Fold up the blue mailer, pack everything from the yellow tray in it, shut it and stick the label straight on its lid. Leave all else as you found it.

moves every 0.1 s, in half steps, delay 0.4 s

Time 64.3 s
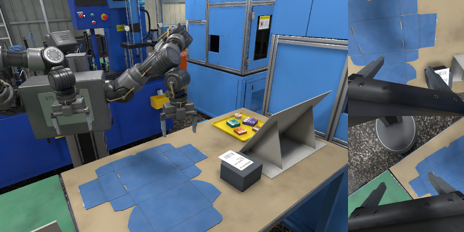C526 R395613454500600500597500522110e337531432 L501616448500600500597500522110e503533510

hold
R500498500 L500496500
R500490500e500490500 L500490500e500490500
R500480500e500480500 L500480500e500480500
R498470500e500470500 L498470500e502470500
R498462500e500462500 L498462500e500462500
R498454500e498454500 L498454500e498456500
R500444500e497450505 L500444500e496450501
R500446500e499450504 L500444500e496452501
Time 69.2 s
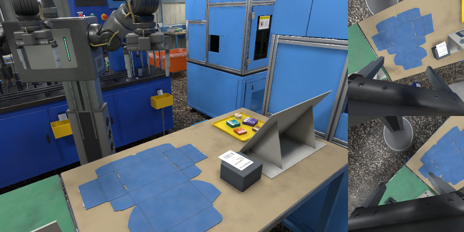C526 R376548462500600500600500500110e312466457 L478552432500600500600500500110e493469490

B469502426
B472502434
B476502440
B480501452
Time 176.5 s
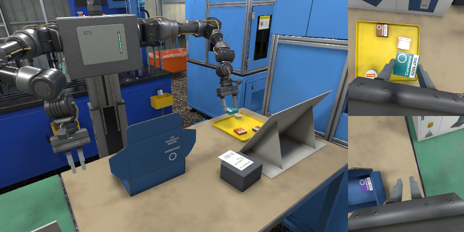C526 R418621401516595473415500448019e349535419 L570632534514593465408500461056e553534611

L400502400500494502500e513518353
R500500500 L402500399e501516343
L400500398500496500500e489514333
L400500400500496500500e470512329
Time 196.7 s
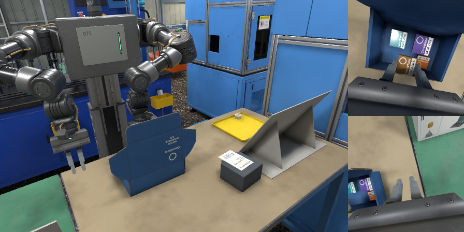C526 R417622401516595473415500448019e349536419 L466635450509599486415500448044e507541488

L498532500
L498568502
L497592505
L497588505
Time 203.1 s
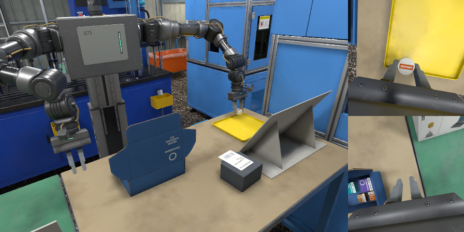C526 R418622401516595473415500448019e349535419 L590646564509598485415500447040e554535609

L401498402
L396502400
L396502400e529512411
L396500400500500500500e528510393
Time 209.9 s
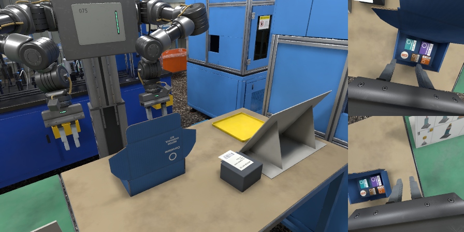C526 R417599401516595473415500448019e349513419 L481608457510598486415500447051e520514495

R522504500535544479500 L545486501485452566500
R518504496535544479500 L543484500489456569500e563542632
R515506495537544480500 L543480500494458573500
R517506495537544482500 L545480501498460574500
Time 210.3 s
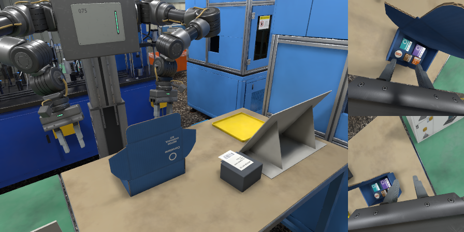C526 R420600400524595482407518469036e346516419 L486607456487596473434472430051e539519513

R522506498540544486500 L547482503503464575500
R522504500540542488500 L549480502505468578500
R522504498541542490500 L548480505510474580500
R520506496541542492500 L548480505514478579500
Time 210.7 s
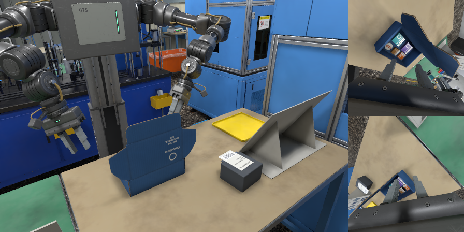C526 R424600400533594494406533500036e344521420 L494604457460583460472447420051e552528538

R520504496544540493500 L546478505516484580500
R520504496546538493500 L545478503518490578500
R520502496546538495500 L540480498519494574500
R520506498545536499500 L527482482517498564500
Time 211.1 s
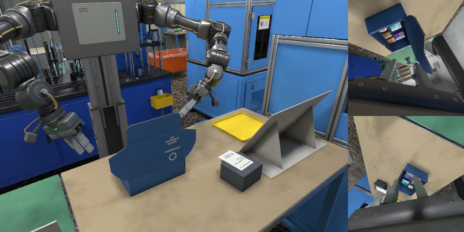C526 R428601400542590509415536537036e346526421 L503600457435556449521448417051e554536552

R520508498541530500500 L503488463513500546500
R523516504533524502500 L480492439507502527500
R529530511520514500500 L462496420505502513500
R527534515508506500500 L458498421
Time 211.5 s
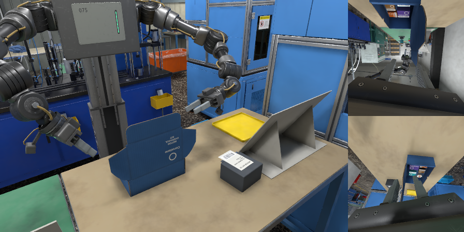C526 R433603399552582524434521572036e351530421 L514595458418519446551483416051e550546553

R516522511 L474498452
hold
R500498502 L500500502
hold
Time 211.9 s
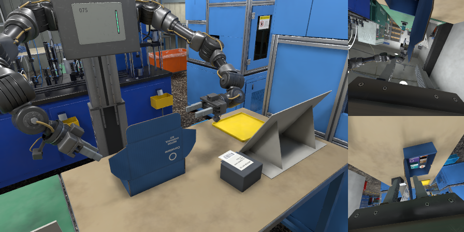C526 R438606399557575533448502585036e362533423 L512594448415503448552501415051e542552539

L498500500498500500489
L481500487498498498500
L460502473498498498474
L454500473
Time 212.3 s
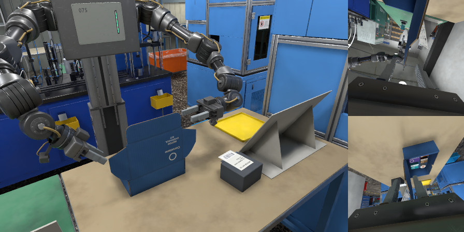C526 R440609401557575533448501585036e364535424 L508594441415503448552501415051e539552533

L464500481500500500473
L480498490
hold
hold
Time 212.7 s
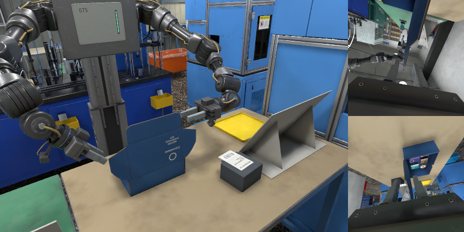C526 R440609401557575533448501585036e364535424 L505594439415503447553500415027e538553533

L500500500498500498500
L491502514474500483500
L478504533444500464500
L473510546423498452500
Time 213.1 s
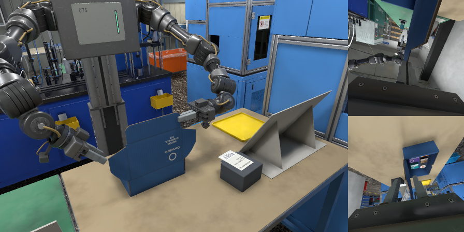C526 R440609401557575533448502585036e364535424 L500594436415503447553500415002e537555531

L471516549418498447500
L474520542418498447500
L478524535418498447500
L484526524423498452500
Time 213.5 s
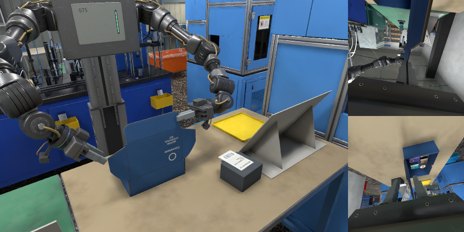C526 R440609401557575533448501585036e364535424 L498594439415502447551479417002e538555535

L489526516430498455500
L494526509434498456500
L497526505434500456500
L498526500435500458500
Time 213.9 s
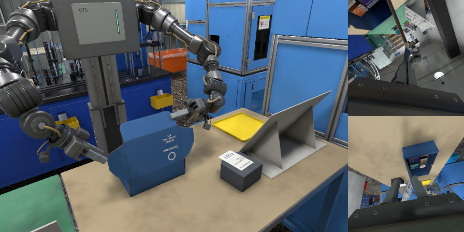C526 R440609401557575533448502585036e364535424 L493597447416502446537429440002e541557544

L500526498435500458500
L501526496435500458500
L502524491435498458500
L504524489435498458500
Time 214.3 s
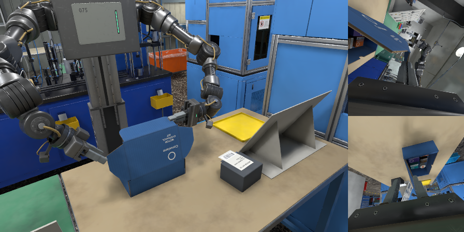C526 R440609401557575533448502585036e364535424 L491603451417500445507401489002e541558545

L505522487435498458500
L509520484435500458500
L509516482435500458500
L505510487453500471500
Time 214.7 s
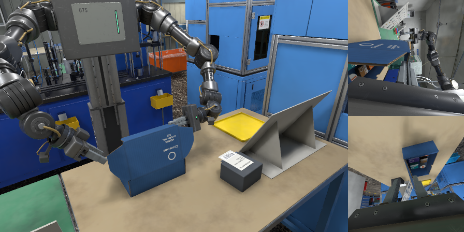C526 R440609401557575533448502585036e364535424 L492607450416499445483405528002e537561541

L501504494479498488512
L498496500514498509500
L497488505540498525524
L510484508558500535500
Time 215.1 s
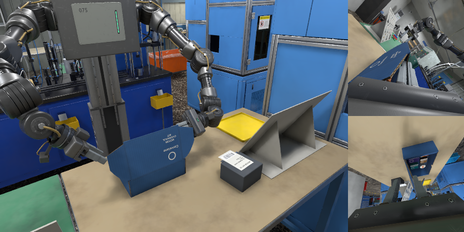C526 R440609401557575533448501585036e364535424 L493612447416497446458441569002e531565536

L525482513563500538500
L545480522560500537500
L557480529554500534500
L544486524535500524500
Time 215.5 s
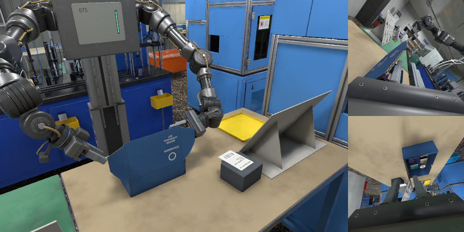C526 R440609401557575533448502585036e364535424 L493611447416497445459438567026e531565536

L521492512
L500498502
hold
hold
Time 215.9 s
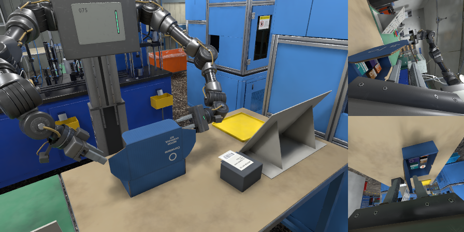C526 R440609401557575533448501585036e364535424 L501607451417499445478409534026e538561542

L531496535511500506474
L560492567525500513510
L572490573540500516500
R501498504 L558492554552498516500
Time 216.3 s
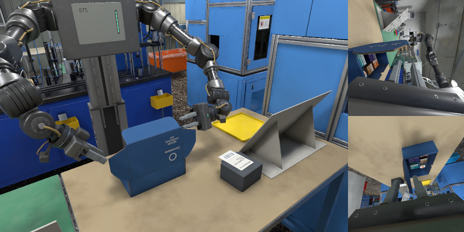C526 R440609401557575533448502585036e364535424 L503607452417499445483406528026e539560543

L538494517568496515500
L523496493582492512500
R498502498500498500500 L514496477588486511500e531428482
L514498477589480509500e526430476
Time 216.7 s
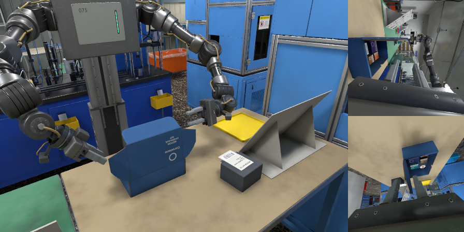C526 R440609401557575533448501585036e364535424 L512606462417501444490401513036e544556551

R500500502 L516498476591474508500e518434470
R500500502498500498500 L514498479589470507500
L514498477586464503500
L514496477582458502500
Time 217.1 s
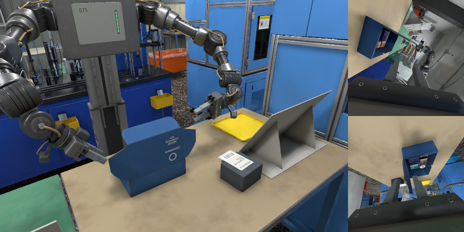C526 R440609401557575534448501585036e364535424 L518605462419523446500408462036e551544552

R498500500 L515494475580452500500
L514500477575450499500
L497518474555462499500
L478536472532476498500
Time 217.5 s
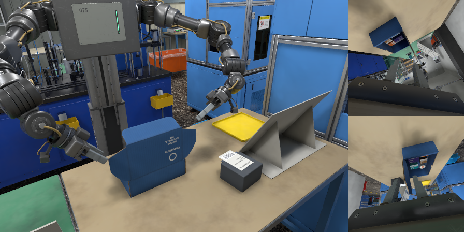C526 R440609401557575533447503585036e363536424 L521605458428551453517447417036e554533546

L478534482514488499500
hold
L500500500
R498500502498500500500
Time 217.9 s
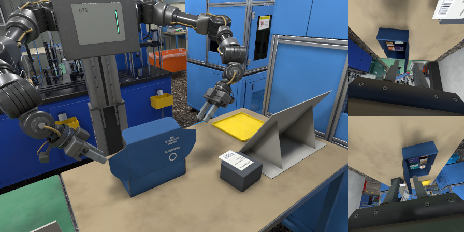C526 R440609401557575533447503585036e362536424 L523605453442572463546491411036e552527536

hold
hold
hold
R517520503504502501500 L484522481504502501500
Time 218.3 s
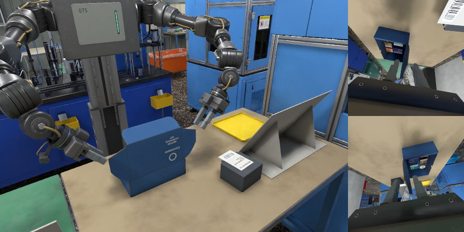C526 R440609401557575533447503585036e362536424 L520609450444575464550497414036e549529533

R534540507507502503490 L471544465506502501490
R545552513 L460554461
R537548513500502500479 L468548472502500500480
R525534513 L477532486
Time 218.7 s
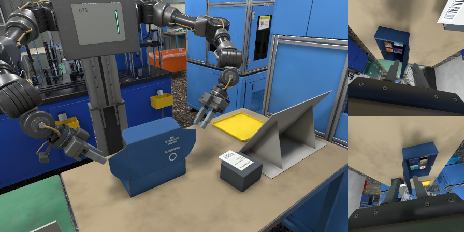C526 R439609401557575533447503585036e362536424 L520609450444575464550496414036e549529533

R513518512500500500483 L484516493500500500485
R503504505500500500500 L492504500
hold
hold
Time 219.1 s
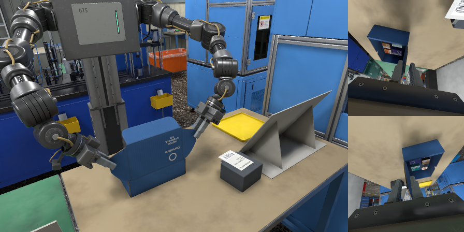C526 R446617403557575535448500585024e375539427 L515617444443575467549499413019e542535523

R502502502500502500500 L496504499500496500500
R500504508500516502500 L493504504500482500500
R499504515500534500500 L489504508500466500500e529520562
R498504523500554500500 L482504514498446500500e536530587
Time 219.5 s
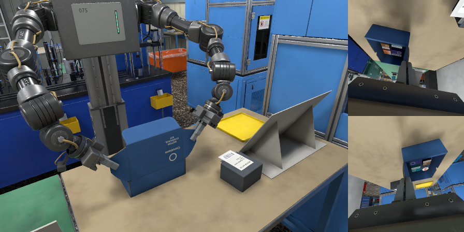C526 R448620404557575534448501586002e377540428 L513620443443575467549499413002e540536522

R497504525502566498500 L478504515498432502500e529540592
R502504528502576498500e396590551 L473504516498422502500e516544582
R504502530504582497500 L472504512499416504500e502548559
R508502531504584497500 L469504508499416504500e487548529
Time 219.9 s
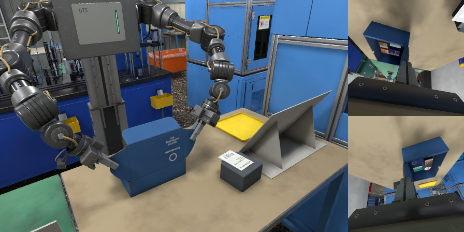C526 R447620405560576527458501591002e366545428 L512620444448576461559499419002e544538528

R512502528504582497500 L468504504499416504500
R515502526502580498500 L467504500498418502500
R519502523502576498500 L469502496498422502500
R518502519502570498500 L474502493498430502500
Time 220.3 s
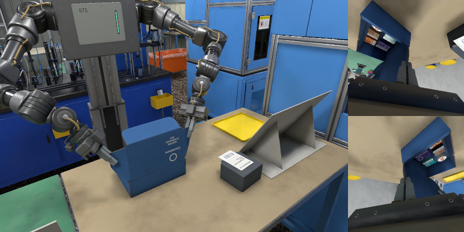C526 R446620410565576494508502600002e343562436 L508620447475575439592498460002e548546544

R517500515504558499500 L478502492500442502500e436554456
R512500510502540500500 L484502493500460502500
R507500507502526500500 L489502494500474500500
R503502504502512500500 L495502497500488500500
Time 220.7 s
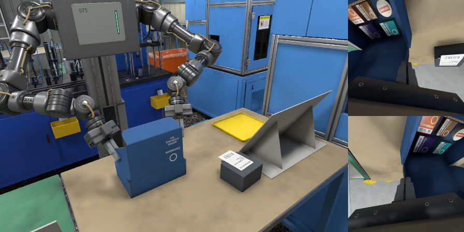C526 R449620415552575459561501580002e345574447 L502620448513574434598499517002e541557541

R500500502502504500518 L498502498500496500518
R498500498502496500500 L500502498500506500500
R496500499500488500500 L502502502500512500500
R481494506500476500500 L504492518500524500500
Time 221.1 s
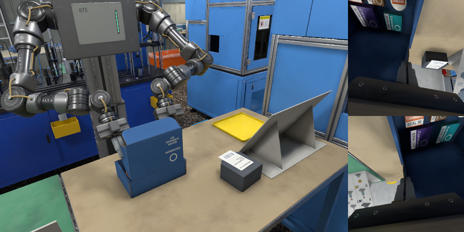C526 R451620418538575445582500557002e353578451 L499620447532574441588499547002e529566535

R465486517500462502500e441500500 L502484540500538500500e563450538
R449478520500454500500e425490493 L507478556500546500500
R440476516500450500500 L514476562500550500500
R444482493500440500500 L530480549500560500500
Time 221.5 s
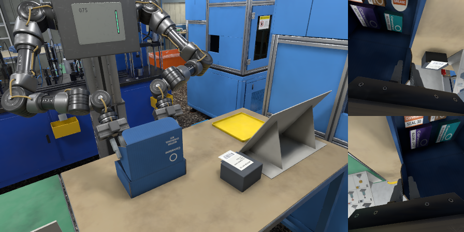C526 R451620418539575446581500558020e353578451 L499621447531574441589499546020e530566535

R449488469500428502480 L547486531502572500480
R467494458496424513500 L551494510511578492500
R481500457491422524500 L546500495518578480500
R494504460487422529500 L538504488520578476500e512438449
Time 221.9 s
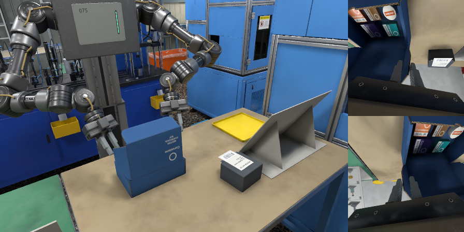C526 R442617421553575459561500579020e339576450 L500617456513575435598499519020e543555545

R495504462487422529500 L536504489520578476500e504444436
R493502465490422522500 L537502491516578480500e495454434
R493500467491424518500 L533500489513576483500e487460427
R508498468495440513500 L524500477510560490500
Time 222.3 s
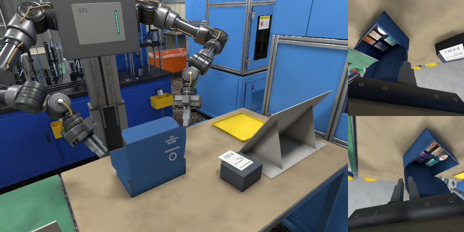C526 R435615415560579486514506599006e333563440 L509615460485579440594493468000e552543553

R526500475498462509500 L509500465507538495500
R525500483499482504500 L502500471504518497500
R511500494
hold
